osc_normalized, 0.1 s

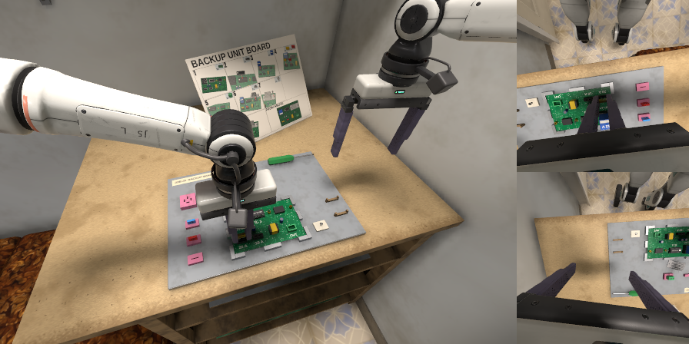R 530 -280 160, 0 0 -100, 0 100 0, 128. L 389 15 55, 0 0 -100, -20 98 0, 18. Base. Head -4 46. Camera 150 -6 496, 69 -5 -72, -7 -100 0

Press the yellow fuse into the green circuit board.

[0.000, 0.000, 0.000, 0.000, 0.000, 0.000, -1.00, 0.003, 0.000, -0.023, 0.000, 0.000, 0.000, 1.00, 0.000, 0.000, 0.000, 0.000, 0.000]
